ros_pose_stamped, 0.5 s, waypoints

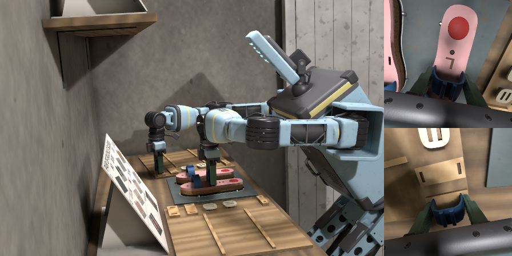R 679 -254 35, 0 0 -100, -16 99 0, 57. L 510 43 59, 0 0 -100, -1 100 0, 57. Base. Camera 793 1574 559, -14 -97 -19, -99 16 -6
right_pose: {position: {x: 0.6787, y: -0.2536, z: 0.0347}, orientation: {x: -0.078, y: 0.997, z: -0.001, w: 0.000}}
right_gripper: {position: 0.0575}
left_pose: {position: {x: 0.5103, y: 0.0433, z: 0.0587}, orientation: {x: -0.004, y: 1.000, z: -0.001, w: 0.002}}
left_gripper: {position: 0.0566}
base: {forward: 0.0000, left: 0.0000, turn_left: 0.000}

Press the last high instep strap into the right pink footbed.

right_pose: {position: {x: 0.6757, y: -0.2517, z: 0.0469}, orientation: {x: -0.078, y: 0.997, z: -0.001, w: 0.000}}
right_gripper: {position: 0.0482}
left_pose: {position: {x: 0.5095, y: 0.0451, z: 0.0467}, orientation: {x: -0.004, y: 1.000, z: -0.001, w: 0.001}}
left_gripper: {position: 0.0482}
base: {forward: -0.0001, left: 0.0000, turn_left: 0.000}
